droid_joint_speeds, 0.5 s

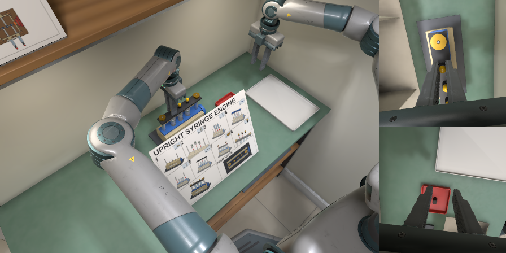R joints 108 38 -110 74 -74 85 -68, 719 -325 220, 0 0 -100, -98 -18 0, 38. L joints 99 18 -101 74 -80 85 -25, 712 90 172, 0 0 -100, 98 19 0, 12. Torso joints 685. Base. Camera 138 333 977, 49 -27 -83, -49 -87 0

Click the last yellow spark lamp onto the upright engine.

[0.00, 0.00, 0.00, 0.00, 0.00, 0.00, 0.00, 0.70, 0.03, 0.00, 0.01, -0.01, 0.02, 0.03, -0.01, 0.75, 0.000, 0.000, 0.000, 0.000]
